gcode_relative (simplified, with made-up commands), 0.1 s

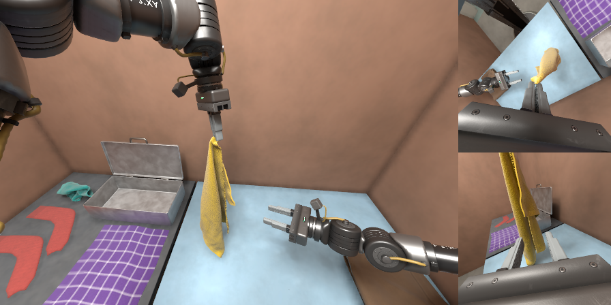R 493 -94 1151, 37 91 -18, 93 -38 1, 45. L 543 81 1416, -20 -15 -97, 77 58 -25, 3. Base. Head 6 34. Camera 138 8 1641, 82 8 -57, 10 -100 0

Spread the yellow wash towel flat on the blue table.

T1 G91 G1 X-1.9 Y7.6 Z2.3 A0.5 B-0.1 C-2.2 S40.6
T2 G91 G1 X0.0 Y0.0 Z0.0 A0.0 B0.0 C0.0 S5.8
